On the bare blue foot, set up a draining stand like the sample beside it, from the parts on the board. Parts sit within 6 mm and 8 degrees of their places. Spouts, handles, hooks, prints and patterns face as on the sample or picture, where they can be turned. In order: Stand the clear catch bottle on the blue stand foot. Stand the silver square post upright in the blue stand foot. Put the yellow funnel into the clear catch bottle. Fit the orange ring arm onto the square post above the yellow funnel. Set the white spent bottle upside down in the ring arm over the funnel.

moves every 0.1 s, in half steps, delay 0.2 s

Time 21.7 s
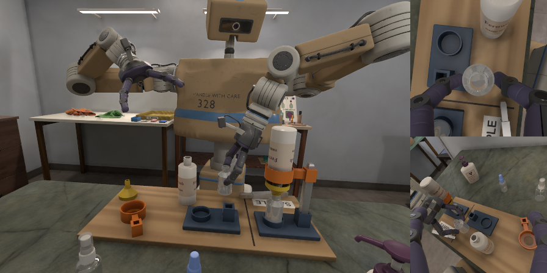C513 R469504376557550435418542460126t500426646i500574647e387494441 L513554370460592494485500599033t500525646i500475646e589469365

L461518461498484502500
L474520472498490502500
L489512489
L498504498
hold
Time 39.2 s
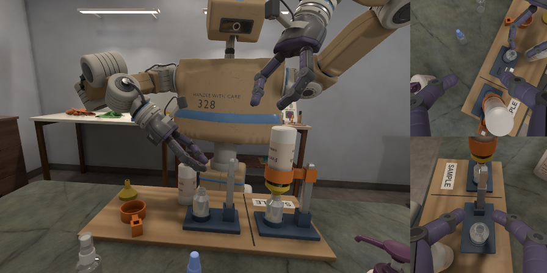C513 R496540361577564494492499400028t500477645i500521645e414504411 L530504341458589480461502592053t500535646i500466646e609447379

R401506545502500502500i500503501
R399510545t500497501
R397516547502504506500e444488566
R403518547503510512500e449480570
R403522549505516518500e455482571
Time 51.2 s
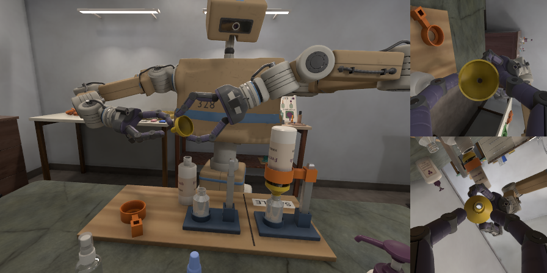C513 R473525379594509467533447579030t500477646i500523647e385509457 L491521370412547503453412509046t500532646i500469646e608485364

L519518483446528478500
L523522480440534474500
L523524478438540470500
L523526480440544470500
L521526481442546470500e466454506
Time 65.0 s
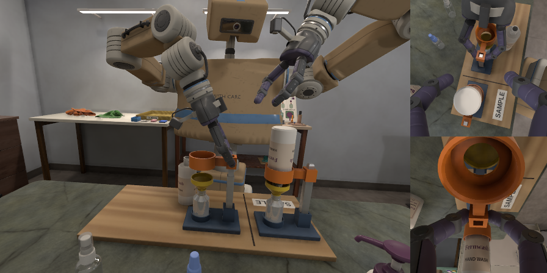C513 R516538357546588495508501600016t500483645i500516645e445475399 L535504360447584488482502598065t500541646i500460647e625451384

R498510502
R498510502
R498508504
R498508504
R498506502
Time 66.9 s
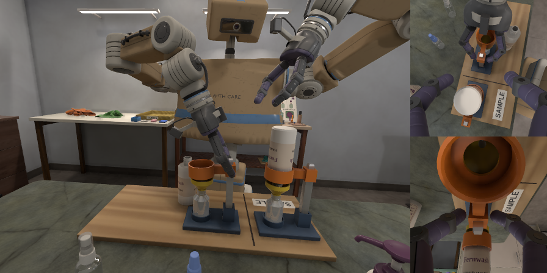C513 R517542357546589495508501600036t500473645i500526646e445478398 L535504360447584488482502598065t500541646i500460647e625451384

Rt500499500
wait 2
R494490502
R490482503
R486468505502502498500
R480458507504504498500
R471452510510514493500
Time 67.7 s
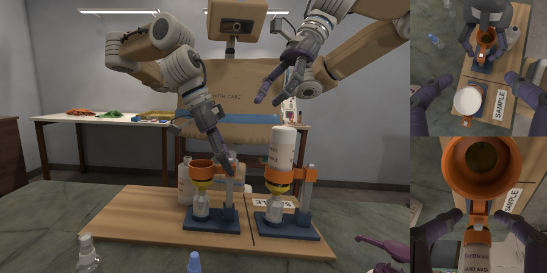C513 R515539357547588495509500600040t500471646i500527646e443476399 L535504360447584488482502598065t500541646i500460647e625451384

R465448512515526489500t500494500i500507500
R457452515525540484500t500484500i500517500e441494516
R453460519533552478500e425504523
R447472524540558473500
R444480528548562471500
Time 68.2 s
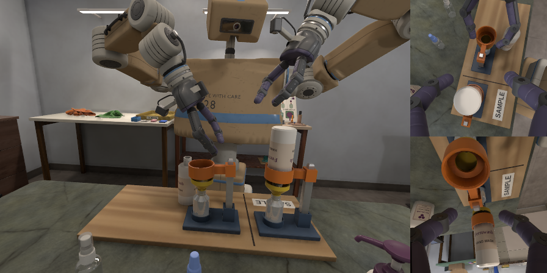C513 R506527360556583495535482592065t500458646i500540647e430474403 L535504360447584488482502598065t500541646i500460647e625451384

R442490530550560470500
R442498530552558472500
R442506532556556472500
R444512532560552470500
R446520532562550470500
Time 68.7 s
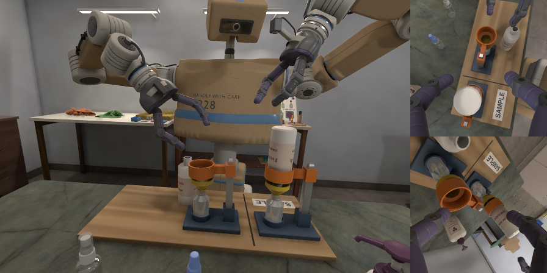C513 R492525367573568494563436544072t500455646i500544646e408489413 L535503360447584488482502598065t500541646i500460647e625451384

R450528530562546472500
R456536529564544472500
R460540527566542471500
R468546524568538471500
R471552522572536471500
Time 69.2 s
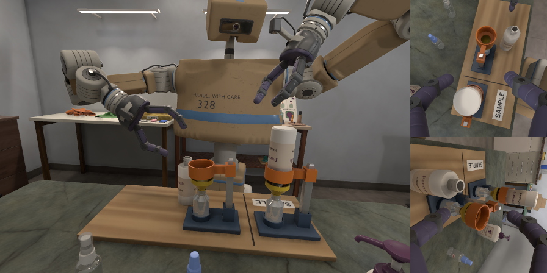C513 R479533374586550494547416475072t500455646i500544646e396506428 L535503360447584488482502598065t500541646i500460647e625451384

R477556520572532471500
R483556517570528471500
R489560515574524471500
R495560512574522473500
R499558510570518475500
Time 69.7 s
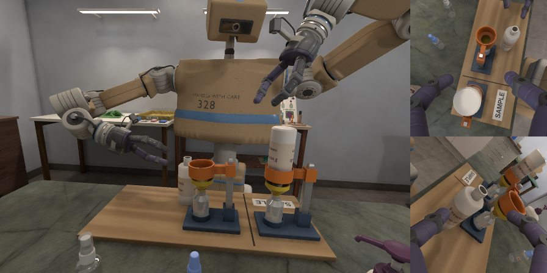C513 R474547379596529495512445417072t500455646i500544646e396520438 L535503360447584488482502598065t500541646i500460647e625451384

R503554508564514476500
R504544506555510480500
R504534504543508485500
R502518504524504492500
hold
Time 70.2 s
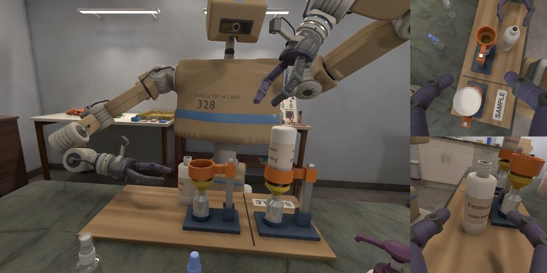C513 R474561380599512494494497400072t500455646i500544646e402530438 L535503360447584488482502598065t500541646i500460647e625451384

R502496502500500500500
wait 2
R504498502
R510500501
R520502501
R528502500
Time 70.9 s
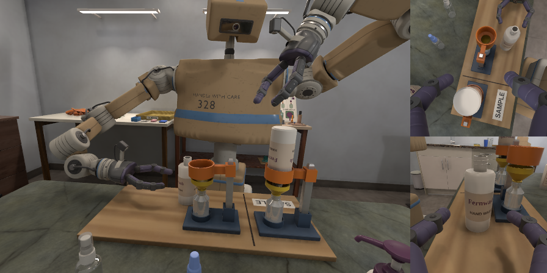C513 R474562380599511494494500400072t500455646i500544646e403531437 L535503360447584488482502598065t500541646i500460647e625451384

R538504499
R542504499
R542506499
R538506499t500506500i500494500
R532504500t500502500i500497500
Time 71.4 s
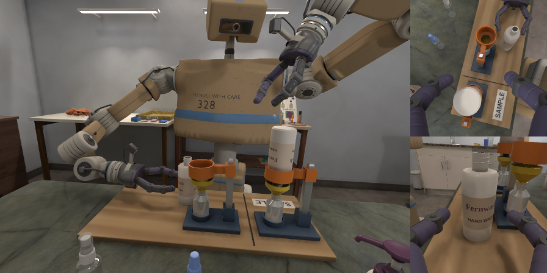C513 R483563380599510494494500400072t500455646i500544646e407535437 L535503360447584488482502598065t500541646i500460647e625451384

R524502500t500506500i500492500e509500489
R514500501t500505500i500495500e503496492
R504498502498500500500i500495500e502496494
Rt500505500i500495500
Rt500503500i500495500
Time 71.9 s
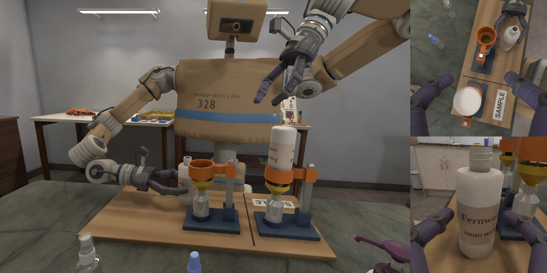C513 R489565379599511494494500400058t500462646i500537646e409536436 L535503360447584488482502598065t500541646i500460647e625451384

Rt500504500
Rt500505500i500495500
Rt500505500i500495500
Rt500501500i500498500
Rt500504499i500492498
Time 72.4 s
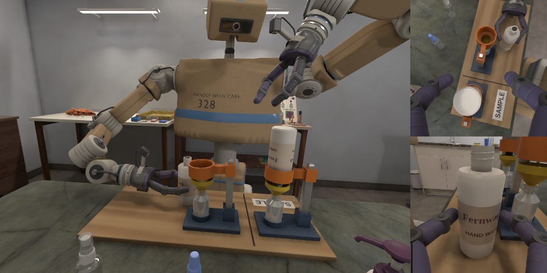C513 R489565379599510494494499400047t500468646i500532647e409536436 L535504360447584488482502598065t500541646i500460647e625451384

Rt500508498i500486497
Rt500510497i500485496
Rt500511498i500485497
hold
Ri500485497
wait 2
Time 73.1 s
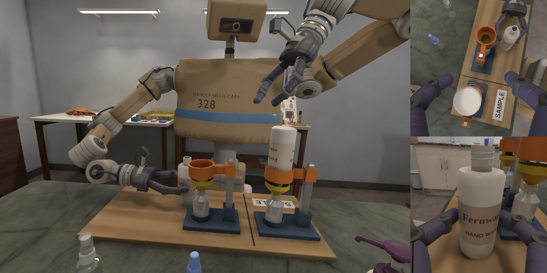C513 R489565379599510494494499400045t500469646i500531646e409536436 L535503360447584488482502598065t500541646i500460647e625451384

hold
R502498502
R504498502
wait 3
R500492502498498500500
R500486504494498500500
R499474508482496499500
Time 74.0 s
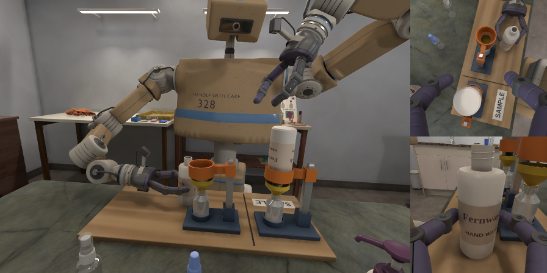C513 R489565379599510494494499400045t500469646i500531646e409536435 L535503360447584488482502598065t500541646i500460647e625451384

R497466512468494498500
R495454514448492498500
R495446514431488495500
R497440512419486494500
R499438510411486492500
